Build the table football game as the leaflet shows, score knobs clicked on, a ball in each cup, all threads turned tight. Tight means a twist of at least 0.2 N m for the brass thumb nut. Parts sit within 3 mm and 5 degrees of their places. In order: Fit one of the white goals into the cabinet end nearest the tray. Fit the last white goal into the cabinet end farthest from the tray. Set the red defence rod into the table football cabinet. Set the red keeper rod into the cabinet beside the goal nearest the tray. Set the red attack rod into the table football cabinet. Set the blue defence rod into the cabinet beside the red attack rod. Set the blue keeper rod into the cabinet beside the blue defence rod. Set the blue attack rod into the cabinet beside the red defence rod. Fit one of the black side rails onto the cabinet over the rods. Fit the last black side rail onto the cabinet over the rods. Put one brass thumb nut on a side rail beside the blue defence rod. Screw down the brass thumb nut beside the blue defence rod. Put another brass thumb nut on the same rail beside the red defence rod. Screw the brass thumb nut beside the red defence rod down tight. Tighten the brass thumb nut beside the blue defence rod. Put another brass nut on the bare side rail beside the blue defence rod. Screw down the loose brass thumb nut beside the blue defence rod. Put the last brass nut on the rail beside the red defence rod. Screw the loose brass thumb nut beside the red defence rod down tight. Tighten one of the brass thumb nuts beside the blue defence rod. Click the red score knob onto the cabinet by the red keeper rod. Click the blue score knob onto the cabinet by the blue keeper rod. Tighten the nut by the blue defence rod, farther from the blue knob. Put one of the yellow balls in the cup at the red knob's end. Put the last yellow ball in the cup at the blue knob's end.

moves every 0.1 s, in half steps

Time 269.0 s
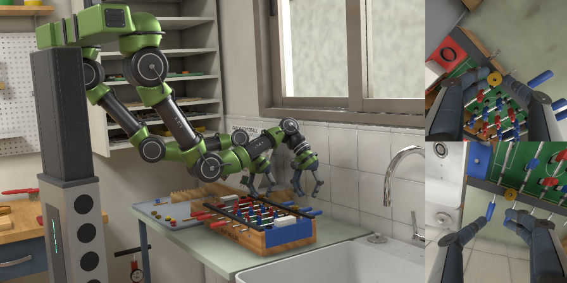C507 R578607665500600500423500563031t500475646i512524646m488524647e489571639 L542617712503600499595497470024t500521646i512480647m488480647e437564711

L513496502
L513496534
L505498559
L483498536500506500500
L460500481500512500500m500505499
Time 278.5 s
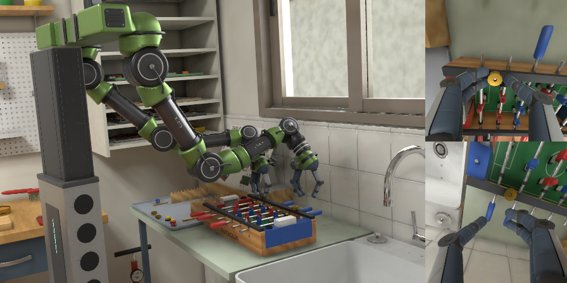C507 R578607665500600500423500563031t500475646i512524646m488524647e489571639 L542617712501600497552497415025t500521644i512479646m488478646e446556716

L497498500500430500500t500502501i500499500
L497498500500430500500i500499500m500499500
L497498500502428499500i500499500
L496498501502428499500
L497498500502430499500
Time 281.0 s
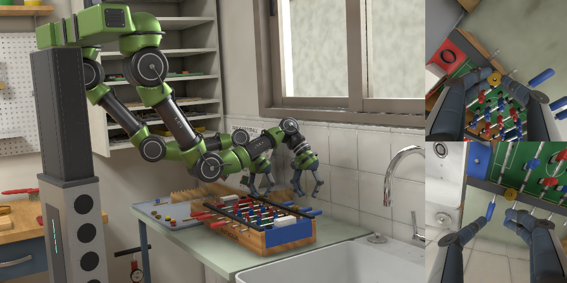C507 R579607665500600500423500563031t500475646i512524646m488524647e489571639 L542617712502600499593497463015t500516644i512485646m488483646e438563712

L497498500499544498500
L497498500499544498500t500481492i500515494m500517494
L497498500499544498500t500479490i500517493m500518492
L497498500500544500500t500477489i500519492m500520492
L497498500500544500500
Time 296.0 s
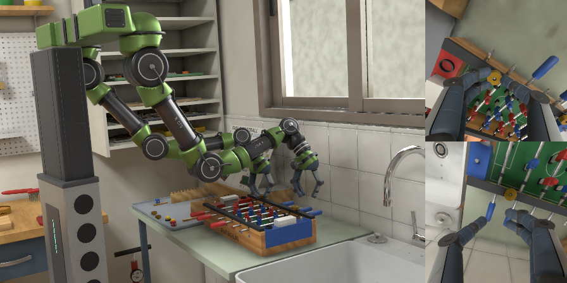C507 R579607665500600500423500563031t500475646i512524646m488524647e489571639 L542617712502600498585497447014t500516644i512484646m488486646e439562713

hold
hold
R493498501500492500500 Lt500483493i500515494m500513495
R487500500499482498500 Lt500496499i500504499m500503499
R480500498499470498500 Lt500501500i500499500m500499500
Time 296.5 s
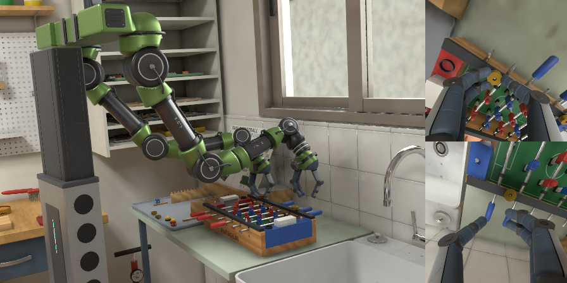C507 R578607665500600500420500560031t500475646i512524646m488524647e488572639 L542617712502600498585497447015t500516644i512483646m488486646e439562713

R473502496499458498500 L497496500t500502500i500498500m500498500
R469504498499448498500 L498486501t500503500i500497500m500497500
R465506496500440497500 L498474501t500503500i500496500m500496500
R465508496500438497500 L498456501503500500500m500497500
R466508495500440497500 L497448500t500500499m500498499
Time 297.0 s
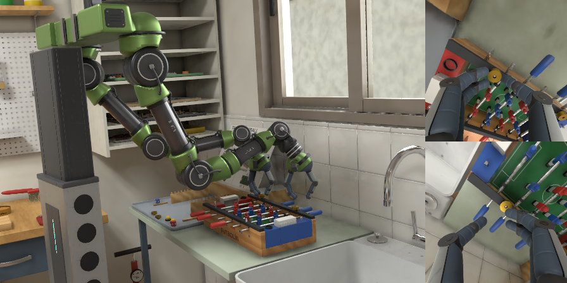C507 R572608664502600500403502526031t500475646i512524646m488524647e478576634 L542614712502600498584497446024t500521644i512479646m488481646e439562713

R471508496500448497500 L496452498503500503500t500501500m500496500
R476510497500458497500 L496464498503500503500t500502500i500499500
R483512499500472497500 L497478500t500503501
R490514501 Lt500503501
R494508502500494500500
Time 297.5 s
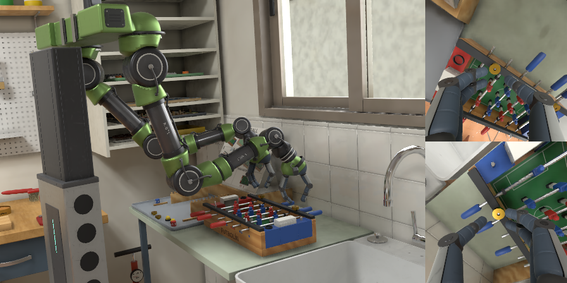C507 R568611664503600500400503497031t500475646i512524646m488524647e472579630 L542607712501600500584499446029t500523645i512477646m488478646e441561713

R496504501 Lm500499500
hold
hold
hold
hold
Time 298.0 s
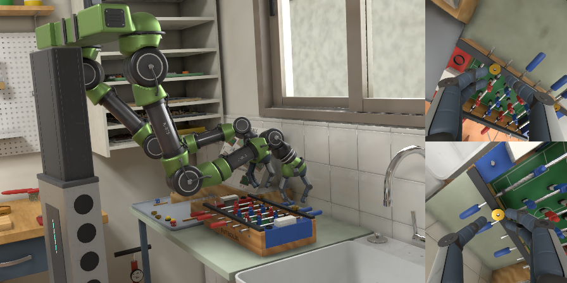C507 R568612664503600500400503496031t500475646i512524646m488524647e472579630 L542607712501600500584499446030t500524645i512477646m488477646e441561713

hold
hold
hold
hold
hold
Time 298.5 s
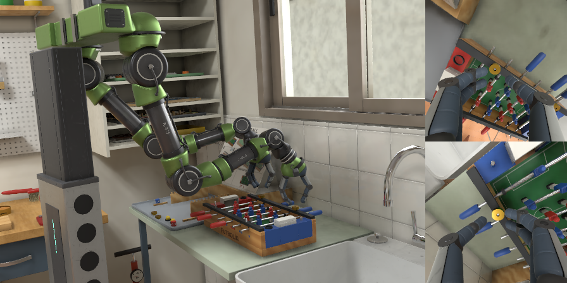C507 R568612664503600500400503496031t500475646i512524646m488524647e472579630 L542607712501600500584499446030t500524645i512477646m488477646e441561713

hold
hold
R497498503
Rt500502500i500499501m500498500
R496504501t500503499i500499500
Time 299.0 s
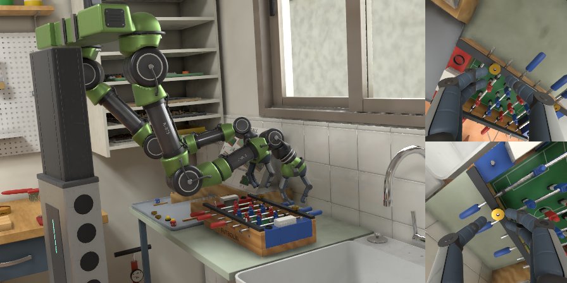C507 R568612664503600500400503496031t500475646i512524646m488523647e472579630 L542607712501600500584499446030t500524645i512477646m488477646e441561713

R497512500t500501500i500500501m500499500
R496520498t500504499i500497499m500497499
R497522500t500500501i500499500m500499500
R497520500t500503499i500497499m500497499
R497516500t500499500i500499500m500500501
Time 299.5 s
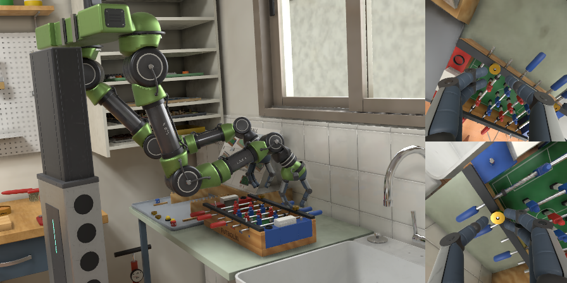C507 R568616664503600500400503496026t500478645i512522646m488521646e471579629 L542607712501600500584499446030t500524645i512477646m488477646e441561713

hold
hold
hold
hold
Rt500503500i500497500m500495499
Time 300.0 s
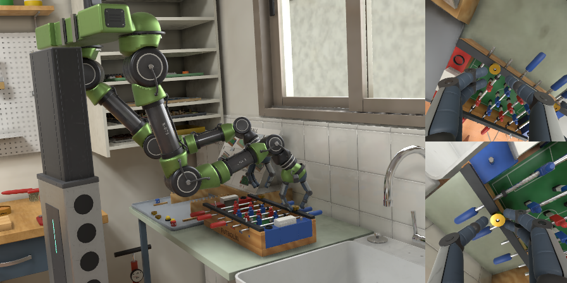C507 R568617664503600500400503496026t500478645i512521646m488521647e470579629 L542607712501600500584499446030t500524645i512477646m488477646e441561713

Rt500504500i500496500m500494499
Ri500496500
Rt500504500i500501500m500498500
R500498500t500504500m500501500
Rt500504499i500496499m500496499
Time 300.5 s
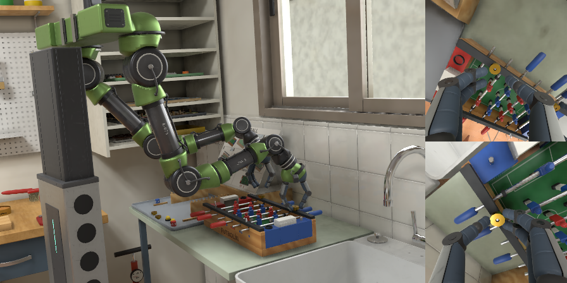C507 R568617664503600500400503496019t500482645i512520647m488518647e470579629 L542607712501600500584499446030t500524645i512477646m488477646e441561713

Rt500515493i500485495m500486495
Rt500520490i500480493m500480492
R497498500i500480492
Rt500520490i500480492m500480492
R497498500500502500500t500522488i500478491m500479491
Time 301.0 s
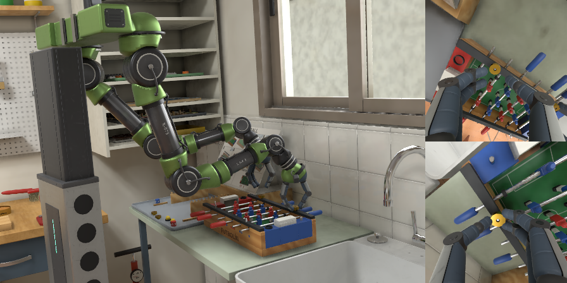C507 R568617664503600500400503496015t500485644i512518646m488516646e471579629 L542607712501600500584499446030t500524645i512477646m488477646e441561713

R497498500500514500500t500524487i500476490m500477490
R497498500500528500500i500477490
R497496500500538497500
R499496498500540497500
R497496497499540498500
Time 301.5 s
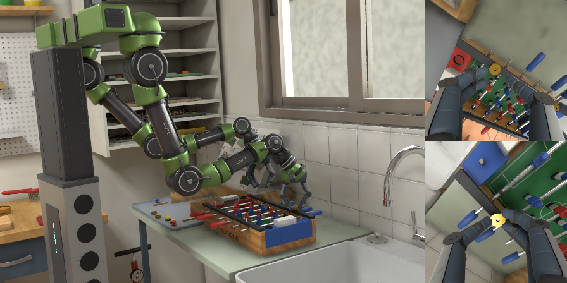C507 R568617664503600500401503515014t500485644i512518646m488515646e471579630 L542607712501600500584499446030t500524645i512477646m488477646e441561713

R497496497500540500500
R497498497500534500500
R496498498500524500500
R495496497499518498500i500476490m500483492
R495496497499514498500
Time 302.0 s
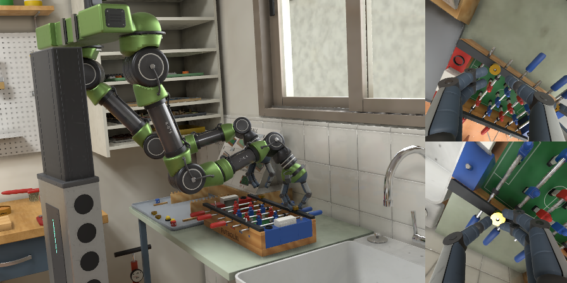C507 R568617664503600499407503536012t500485644i512518646m488512645e474578632 L542607712501600500584499446030t500524645i512477646m488477646e440561713

R495496497499514498500
R495496497500514500500t500523488i500477490m500485493
hold
R495496497500506500500
hold
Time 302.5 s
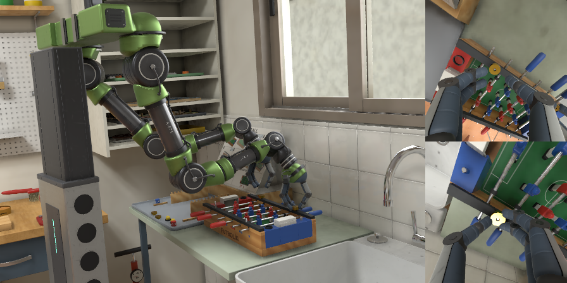C507 R568617664503600499410503543013t500485644i512518646m488512645e474578633 L542607712501600500584499446030t500524645i512477646m488477646e440561713

hold
hold
R495498497500516500500
R495498497500532500500
R495498497500544500500
